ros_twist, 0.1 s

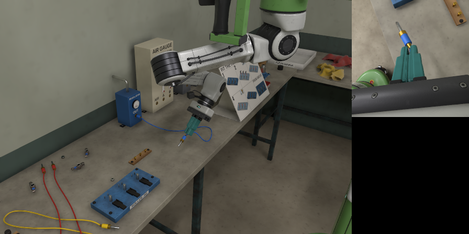R 588 116 137, 16 62 -77, 97 -25 0, 3. Base. Camera 44 1003 798, 49 -72 -49, -82 -57 0

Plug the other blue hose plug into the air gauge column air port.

twist: {linear: {x: 0.038, y: -0.156, z: 0.023}, angular: {x: 0.01, y: 0.00, z: -0.69}}
gripper: {position: 0.000}
cmd_vel: {linear: {x: 0.000, y: 0.000}, angular: {z: 0.00}}
